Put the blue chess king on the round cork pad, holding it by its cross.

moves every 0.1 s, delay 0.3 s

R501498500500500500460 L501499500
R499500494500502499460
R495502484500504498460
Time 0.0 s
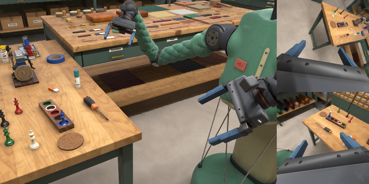C529 R475589533474555421404475513111e537652646 L543588370428566522495464593110e665639321

R490504472501507498460
R486505464501509497460 L502499499
R486505461501509496472
R487505464500509496500
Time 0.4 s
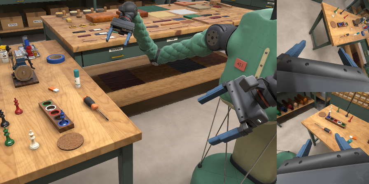C529 R474590528473556422404477517068e535650646 L543588370428566521495464593110e665639321

R488505468500509497500e478462500
R489505470500508497500e477469494
R488505471501508497500e472492478
R488505470500508497500e469514463
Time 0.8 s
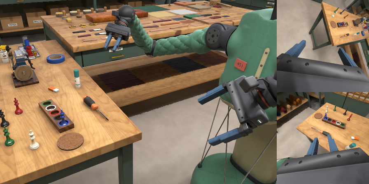C529 R468593515467559426406481528032e527636647 L543589370428566522495464593110e665639321

R487505468500508497500e468520458
R485507462501509497500e464520449
R482509455501512496500
R480510450501513495500 L502499500
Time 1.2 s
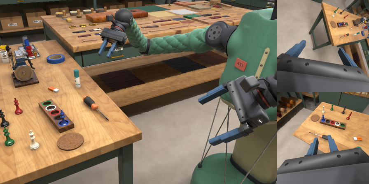C529 R462596501461561431409486540032e517631640 L543589370428566522495464593110e665639321

R480511451501513495500
R479513451501513495500
R479514453501513495500
R478516454501513495500
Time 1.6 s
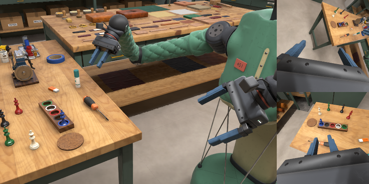C529 R454601482454565439416491554032e502638618 L543589370428566522495464593110e665639321

R477518455501513495500 L501498501
R478519462500512495500
R480519468500511496500
R483517478500508497500
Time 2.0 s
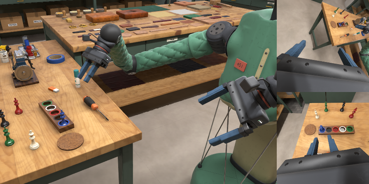C529 R444608462449570450427496568032e492642592 L543589370428566522495464593110e665639321

R487514485500505498500
R491509493
R495506497
hold
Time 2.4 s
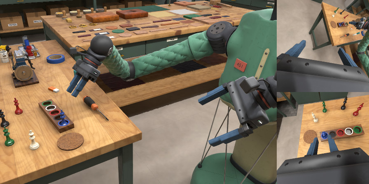C529 R436615449447573457437500577032e488645575 L543589370428566522495464593110e665639321

R500500501
hold
hold
hold
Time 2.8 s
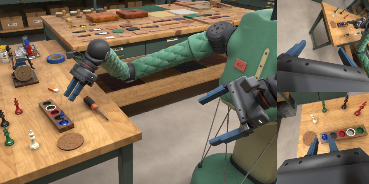C529 R434618447447573458437500578032e488646573 L543589370428566522495464593110e665639321

hold
R501497503
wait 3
R497503499
R493509497e503507492
R490514494500501500500
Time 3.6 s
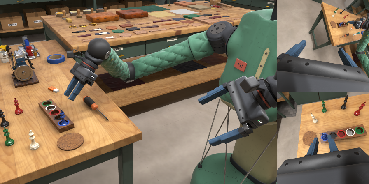C529 R435618448447573458437500578032e488646573 L543589370428566522495464593110e665639321

R489515492500501501500
R489515493500501501500
R490513494
R492510495
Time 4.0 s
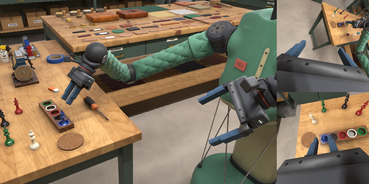C529 R431622445447573458438500579032e489648572 L543589370428566522495464593110e665639321

R494507496
R497504498
R499501500
hold
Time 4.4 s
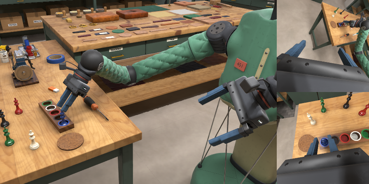C529 R427628442446573458439499579032e490650570 L543589370428566522495464593110e665639321

hold
R500499501500500500468
hold
hold
R501498501
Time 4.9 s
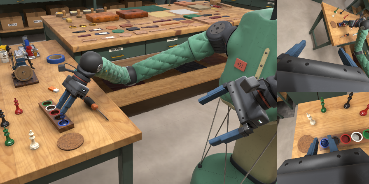C529 R427629442446573458439499579032e490650569 L543589370428566522495464593110e665639321

hold
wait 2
R500495501
R500489501
R501482502
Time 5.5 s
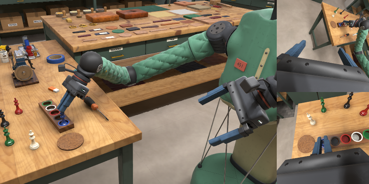C529 R427629442446573459439499579009e490650569 L543589370428566522495464593110e665639321

R502477500
R507476490
R512478477
R518489467
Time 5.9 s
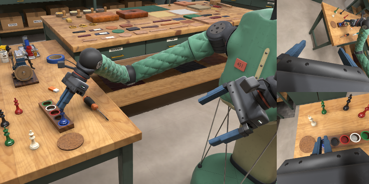C529 R427624442446573458438499579009e489648568 L543589370428566522495464593110e665639321

R521497463
R520507466 L501498501
R516512473
R511515483
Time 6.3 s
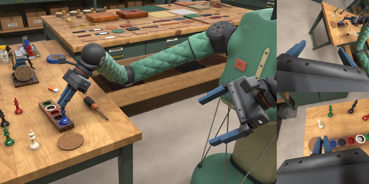C529 R432618431446573459439499579009e486645559 L543589370428566522495464593110e665639321

R506514491e506512490 L500498502
R503510496
R501506499
R500502502
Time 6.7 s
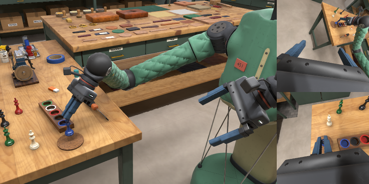C529 R438623421446573459439499579009e487647550 L543589370428566522495464593110e665639321

hold
hold
R501498501
hold
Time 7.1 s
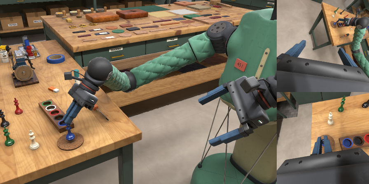C529 R438626420446573459438499579009e488650549 L543589370428566522495464593110e665639321

hold
R500499501
R500501501
R500503501
R500504502
R501504502
R501502501
R501501501
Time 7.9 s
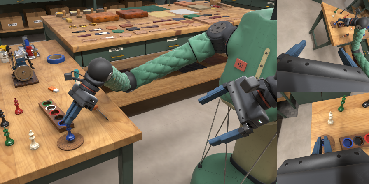C529 R438627420446573459439499579009e488650549 L543589370428566522495464593110e665639321

R500500501
R500500501
R500500501
hold
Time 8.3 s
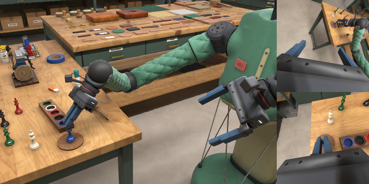C529 R438629420446573459439499579009e489651550 L543589370428566522495464593110e665639321

R501501501
R500499501
hold
hold
hold
